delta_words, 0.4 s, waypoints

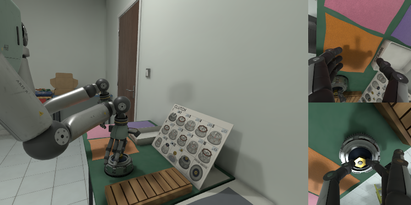R -134 384 665, -1 100 -1, -26 -2 -96, 22, tips 0 -19 145, 23 88 141, 0 21 146, -23 78 145. L -248 324 925, 19 98 9, 71 -20 68, 86, tips 0 52 145, 23 -50 146, 0 -51 146, -23 -51 147. Base. Camera 458, 1 19 98, 100 -7 0

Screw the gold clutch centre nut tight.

R right 0 tipaway 0 close 15t500505499i500502499m500491497r500500500 L right 0 open 1t500501500i500500500m500500500r500500500
